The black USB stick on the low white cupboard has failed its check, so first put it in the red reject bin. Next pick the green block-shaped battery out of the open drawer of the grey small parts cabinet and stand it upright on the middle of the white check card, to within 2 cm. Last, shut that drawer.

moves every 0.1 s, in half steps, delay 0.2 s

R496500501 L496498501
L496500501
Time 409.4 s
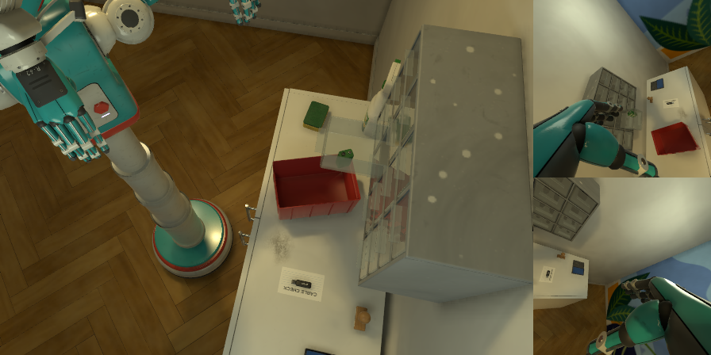C567 R445598312500600500554500416063t510492581i514569582m503570583r492570580l481569568e387586319 L484605369500600500446500584063t510508581i514431582m503430583r492430580l481431568e462601425

R496506501e504510499 L496506501e506510497
R496514501e504518496 L496512501e509518498
R494520500e504526496 L496520501e507524496
R494526500e506532497 L496526501e507530496
R496532501e506538497 L494532500e507538496
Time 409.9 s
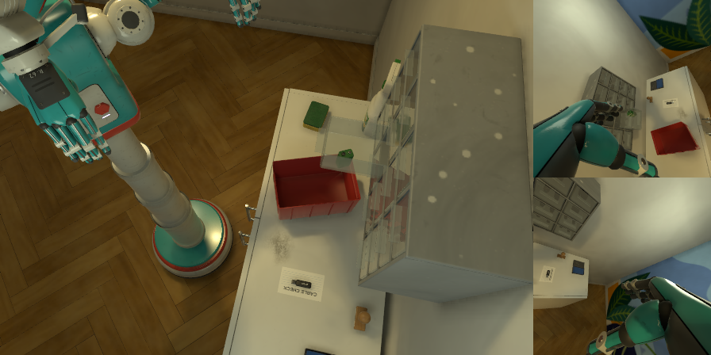C567 R445600312500600500554500416063t510492581i514569582m503570583r492570580l481569568e387589318 L484607369500600500446500584063t510508581i514431582m503430583r492430580l481431568e463605424

R496538501e506542497 L494538500e507542496
R496544501e504546496 L496544501e507548499
R494550503e503548492 L496548501e510552499
R496550501e503548492 L496548501e510552499
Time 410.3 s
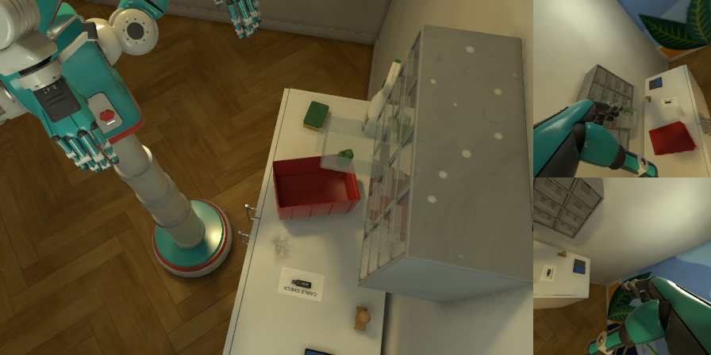C567 R445608312500600500554500416063t510492581i514569582m503570583r492570580l481569568e388597317 L484615369500600500446500584063t510508581i514431582m503430583r492430580l481431568e464614424

R496546501e503546494 L496546501e507550499
R496542501e504544499 L496542501e506546497
R494540500e504544499 L496540501e503542497
R494540500e504544499 L496540501e503542497
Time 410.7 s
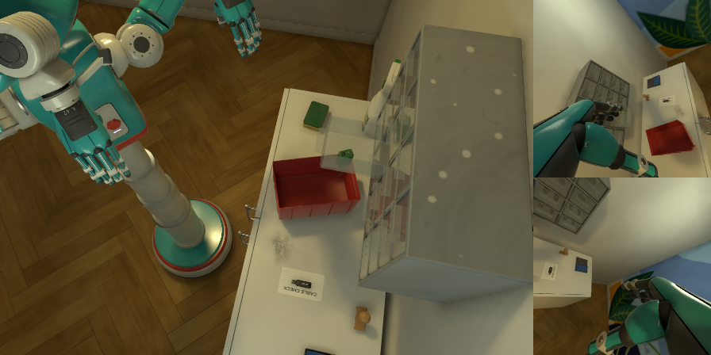C567 R445618312500600500554500416063t510492581i514569582m503570583r492570580l481569568e388607316 L484625369500600500446500584063t510508581i514431582m503430583r492430580l481431568e466624424

R496542501e506544497 L496540501e504544496
R496540501e504544499 L496538501e504542496
R496540501e504544499 L497540500e504544496
R496544501e504546496 L496544501e506546497
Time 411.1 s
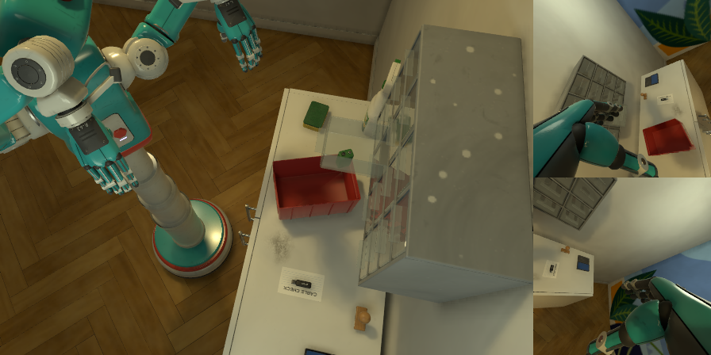C567 R445627312500600500554500416063t510492581i514569582m503570583r492570580l481569568e388616315 L484634369500600500446500584063t510508581i514431582m503430583r492430580l481431568e466633424

R496542501e504544496 L496542501e504546499
R496540501e504542499 L496540501e503542497
R496538501e506542500 L496538501e504542496
R496540501e504544499 L496538501e504542496
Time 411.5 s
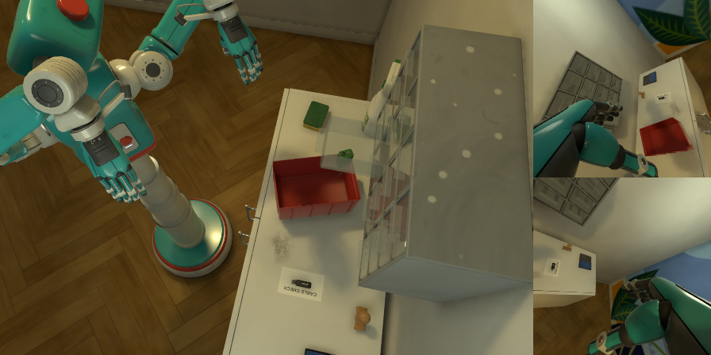C567 R445637312500600500554500416063t510492581i514569582m503570583r492570580l481569568e388625314 L484644369500600500446500584063t510508581i514431582m503430583r492430580l481431568e467643424

R496540501e504544499 L497538500e504542496
R496540501e504544499 L497540500e503542497
R496544501e504544496 L496544501e504546499
R496540501e504542499 L496540501e503542497
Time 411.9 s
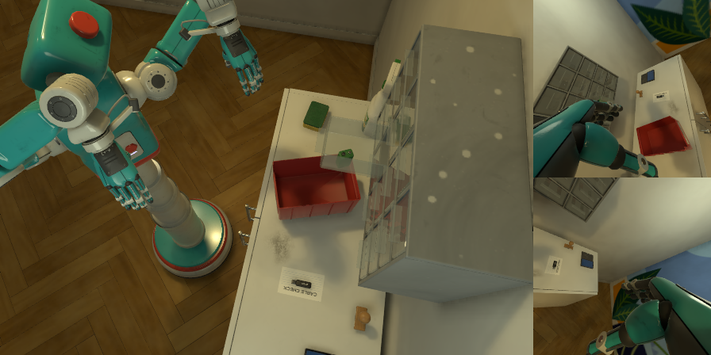C567 R445645312500600500554500416063t510492581i514569582m503570583r492570580l481569568e389634314 L485652368500600500446500584063t510508581i514431582m503430583r492430580l481431568e467652423

R496542501e506544497 L496540501e504544496
R496542501e506546497 L496540501e504544496
R496540501e506544497 L496540501e504544496
R496538501e504542499 L497540500e504542496
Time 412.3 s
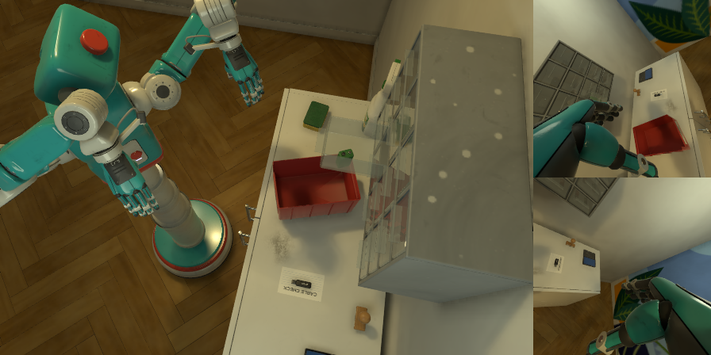C567 R445654312500600500554500416063t510492581i514569582m503570583r492570580l481569568e389643313 L484661369500600500446500584063t510508581i514431582m503430583r492430580l481431568e468661423

R496540501e504542499 L497540500e504542496
R497542500e504544496 L496542501e504544496
R497542500e504544496 L496540501e504544496
R496542501e504544496 L496542501e504544496
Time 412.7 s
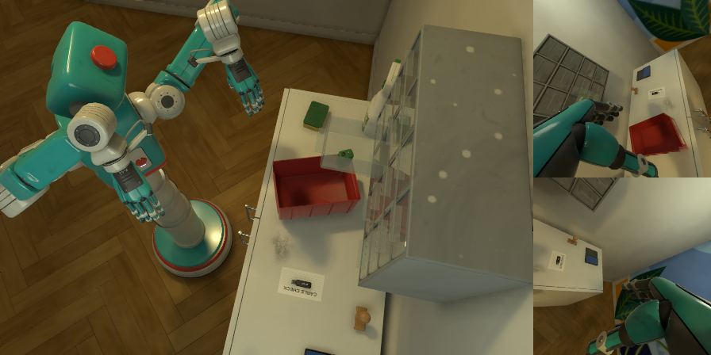C567 R445663312500600500554500416063t510492581i514569582m503570583r492570580l481569568e389652313 L484671368500600500446500584063t510508581i514431582m503430583r492430580l481431568e469671422

R496540501e503544497 L496540501e504542496
R496540501e504544496 L496540501e504544496
R496540501e504544496 L496540501e504544496
R496540501e504544496 L497540500e504544496
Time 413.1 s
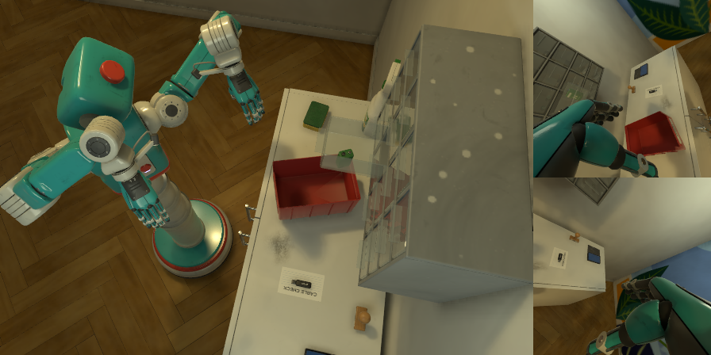C567 R445671312500600500554500416063t510492581i514569582m503570583r492570580l481569568e390661312 L484678368500600500446500584063t510508581i514431582m503430583r492430580l481431568e469680422

R496540501e504542499 L497538500e503542494
R496540501e504544499 L496540501e504544496
R496544501e504546496 L496544501e504548496
R496544501e506546495 L496544501e506548495
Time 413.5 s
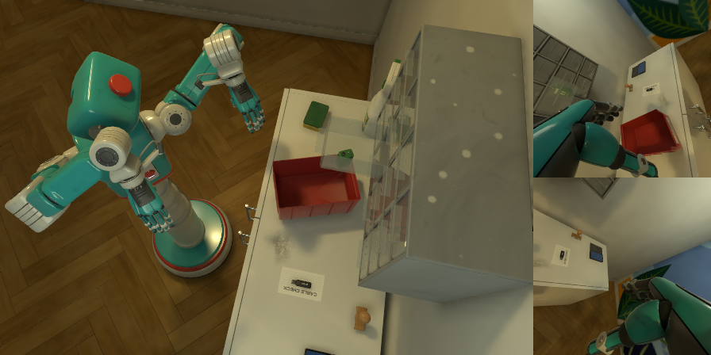C567 R445681312500600500554500416063t510492581i514569582m503570583r492570580l481569568e390670311 L484688368500600500446500584063t510508581i514431582m503430583r492430580l481431568e470689421

R497542500e506546495 L496542501e504546496
R497540500e506544495 L496540501e504544496
R496540501e504542496 L496538501e506544495
R496536501e506542497 L497536503e503540494
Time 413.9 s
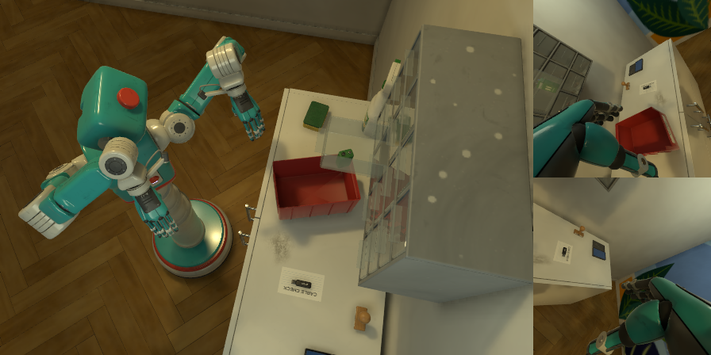C567 R445689311500600500554500416063t510492581i514569582m503570583r492570580l481569568e391680310 L484696368500600500445500584063t510508581i514431582m503430583r492430580l481431568e470699421

R496530501e507540502 L497530503e500536494
R496524501e507534502 L496524501e497528494
R496518501e506524500 L497516500e502520496
R496510501e504514499 L496510501e503512497
